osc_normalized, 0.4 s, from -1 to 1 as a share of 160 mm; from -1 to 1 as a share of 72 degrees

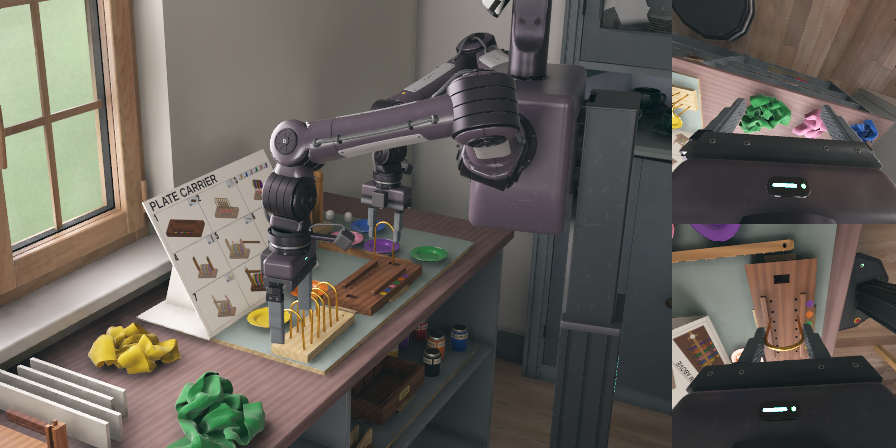R 388 -254 133, 1 6 -100, -98 19 0, 53. L 331 506 286, 0 0 -100, 0 100 0, 110. Base. Camera -159 1765 973, 29 -88 -36, -95 -32 0

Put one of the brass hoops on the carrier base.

[-0.028, -0.130, -0.133, -0.002, -0.002, -0.002, 0.18, 0.002, 0.001, -0.001, 0.000, 0.000, 0.000, -1.00, 0.000, 0.000, 0.000]
